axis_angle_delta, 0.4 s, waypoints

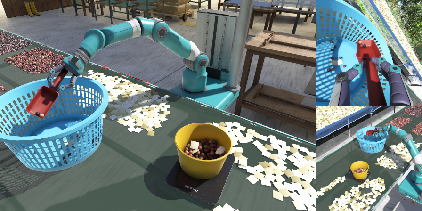R 720 -178 226, 87 -3 -49, 37 -62 69, 10, tips 0 -12 121, 10 9 122, -10 16 122. Camera 1053 545 608, -65 -52 -55, -62 79 -2

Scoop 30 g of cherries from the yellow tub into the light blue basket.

position: 0.0 0.1 0.0; rotation: -0.87 0.02 0.50 46.0; gripper: 0.0; thumb: 0.0 2.6 -1.5; index: 0.0 -1.1 -0.5; middle: 0.0 -3.0 -1.8
